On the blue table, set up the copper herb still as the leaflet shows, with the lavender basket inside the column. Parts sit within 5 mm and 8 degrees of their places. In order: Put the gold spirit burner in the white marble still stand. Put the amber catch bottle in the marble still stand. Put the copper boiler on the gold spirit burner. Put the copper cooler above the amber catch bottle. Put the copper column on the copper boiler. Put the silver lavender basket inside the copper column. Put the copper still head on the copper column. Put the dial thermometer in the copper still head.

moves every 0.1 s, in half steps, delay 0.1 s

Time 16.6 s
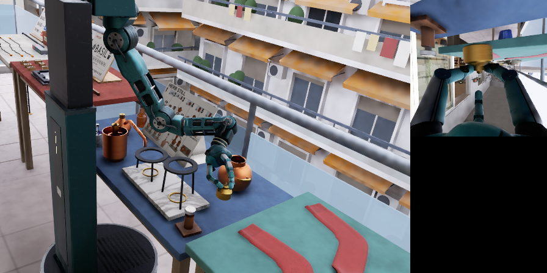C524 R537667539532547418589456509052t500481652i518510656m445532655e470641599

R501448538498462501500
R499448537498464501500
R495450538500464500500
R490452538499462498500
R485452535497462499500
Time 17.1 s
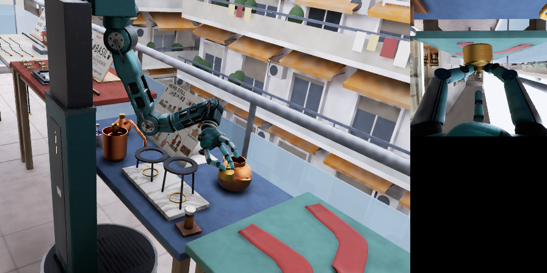C524 R537653550559547434580456540052t500481652i518510656m445532655e458647602

R480454533497462499500
R476454532500462500500
R473456531500464500500
R475462526500468500500
R478468521499472498500
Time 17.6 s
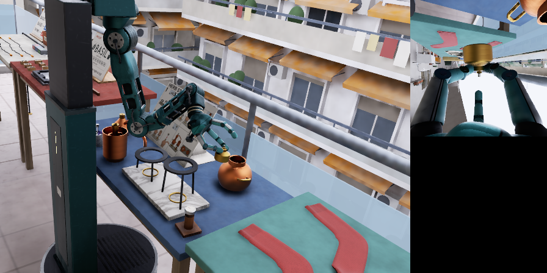C524 R531642559577547458562456565052t500481652i518510656m445532655e449650603

R483474517499478498500
R488482513500486500500
R494490507500492500500
hold
hold
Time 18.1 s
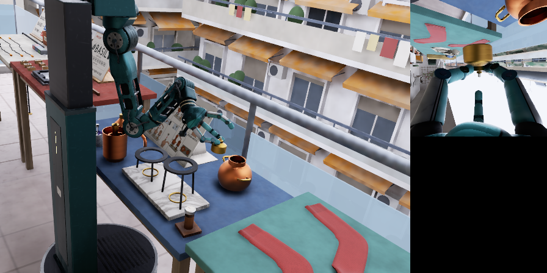C524 R529637562582547468553456572052t500481652i518510656m445532655e446650602

hold
B498500497
B490500488
B479500475
B469501463
R493496492 B460502451
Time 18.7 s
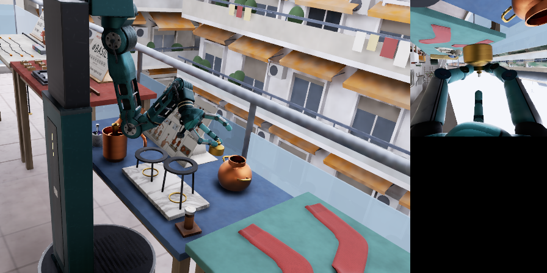C524 R521638550580547462558456568052t500481652i518510656m445532655e440650596

B451503442
B444503435
R496498499 B440504430
B438504425
R496498499500502500500 B436505423
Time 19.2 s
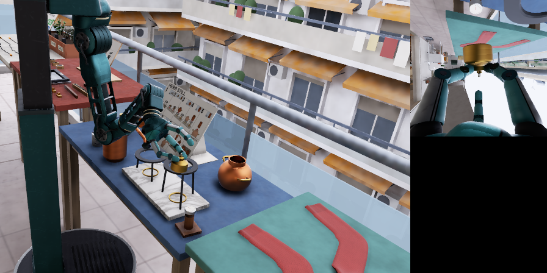C524 R480638509568547443573456552052t500481652i518510656m445532655e414650573

R498498501 B437505425
B440504429
B445504436
B451503442
R503500503 B459502452
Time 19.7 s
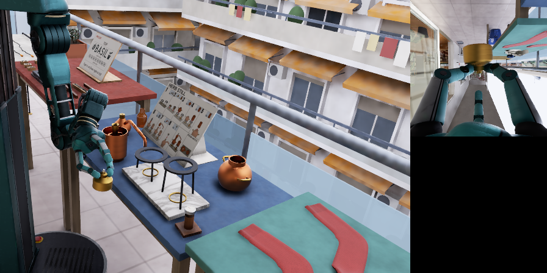C524 R432637480552547428584456532052t500481652i518510656m445532655e382650558

B469502464
R505500502 B479501475
R508500504 B490501489
B498501502
B501501513
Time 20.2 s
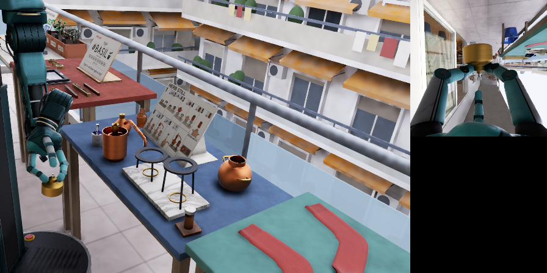C524 R412637473545547424586455524052t500481652i518510656m445532655e371650555

B501501525
R501500502 B500501537
R499498503500498500500 B500501549
B500501559
B500501567
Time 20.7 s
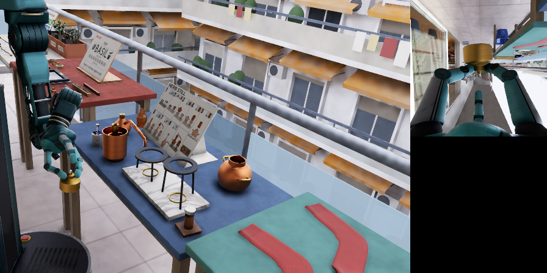C524 R424637483555547431582456535052t500481652i518510656m445532655e373650560

B500501572
R501500502 B499501576
B499501576
B499501576
B500501572
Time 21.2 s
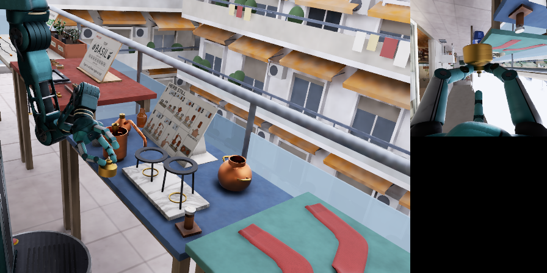C524 R444637510572547448570456557052t500481652i518510656m445532655e374650570

B500501566
B500501558
R499500498 B499501549
B499501539
B499501527
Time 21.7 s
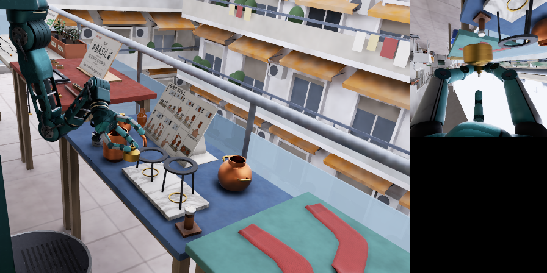C524 R455638535581547465555456571052t500481652i518510656m445532655e373650577

B499501514
R499500498
hold
R499498498
hold
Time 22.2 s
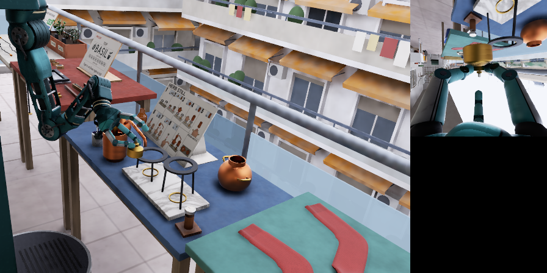C524 R456638538583547469553456573052t500481652i518510656m445532655e373650578

hold
R499502503500498500500 B500500500
R493510511500492500500
R488522519500486500500
R481536530500478500500
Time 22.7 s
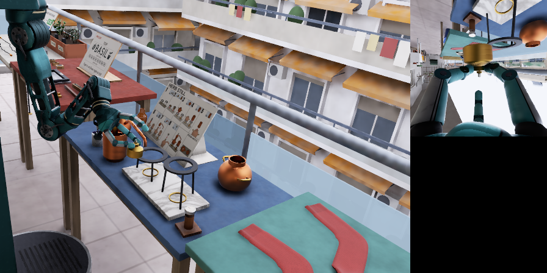C524 R455639540584547472550456575052t500481652i518510656m445532655e368651578

R477544541500470500500
R472550546500466500500
R473552548500464500500
R473554548500464500500
R475554548500464500500
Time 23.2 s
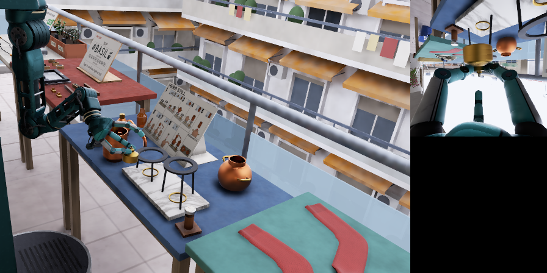C524 R449652552588547497526456586052t500481652i518510656m445532655e346652583

R477556547500464500500
R482554545502464499500
R487554545502464499500
R492554543499464498500
R498554541500464500500
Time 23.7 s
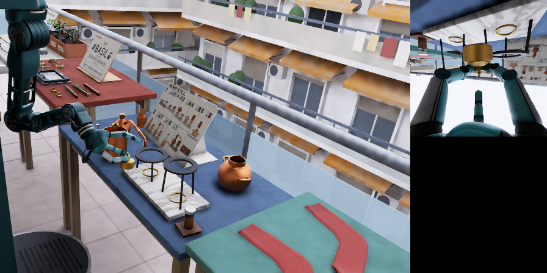C524 R444667566584547527496456589052t500481652i518510656m445532655e335650589

R503552537500466500500
R505544532500470500500
R504538528500474500500
R503530520500480500500
R503520514500486500500
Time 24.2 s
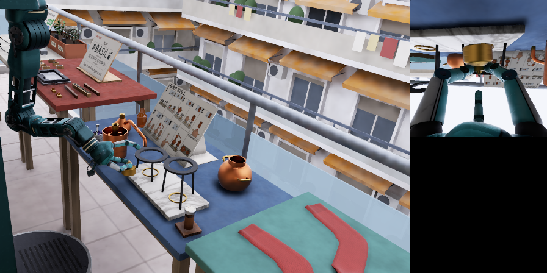C524 R445679575573547550471456585052t500481652i518510656m445532655e337650589

R501510508
hold
hold
R500500500
hold
hold
